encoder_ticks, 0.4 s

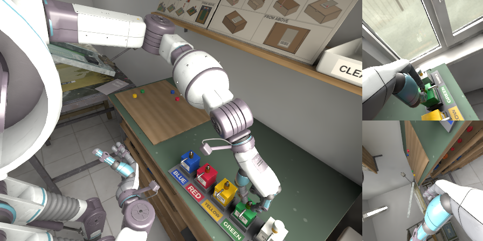R joints -6 44 -32 128 121 -39 37, 222 26 905, -29 82 49, 51 57 -64, 119, tips 21 -14 152, 30 130 154, 6 130 155. L joints 99 3 -103 99 58 -42 30, 490 -359 888, 0 -6 -100, -20 98 -5, 1, tips 21 -44 153, 24 -75 155, 9 -56 79. Torso joints 495. Base. Camera 171 -463 1395, 45 63 -63, 83 -56 3
1976,2551,1680,3500,3419,1600,2465,119,21,-14,152,30,130,154,6,130,155,3177,2081,877,3174,2704,1571,2391,1,21,-44,153,24,-75,155,9,-56,79,495,0,0,2048

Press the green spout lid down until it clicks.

1978,2552,1684,3499,3424,1597,2466,119,21,-14,152,30,130,154,6,130,155,3164,2075,861,3155,2688,1589,2392,1,23,-52,150,25,-67,153,9,-56,79,494,0,0,2048
